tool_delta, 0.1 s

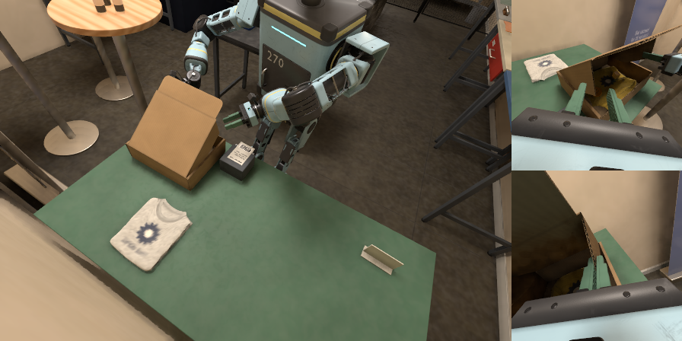R -344 744 855, -56 17 -81, -79 17 59, 3. L -47 702 738, -90 34 -28, -24 17 96, 39. Base. Camera 900, 8 81 58, 99 -10 0

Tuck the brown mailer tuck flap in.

R499501500499499500501 L505496492490504514500 B500500500
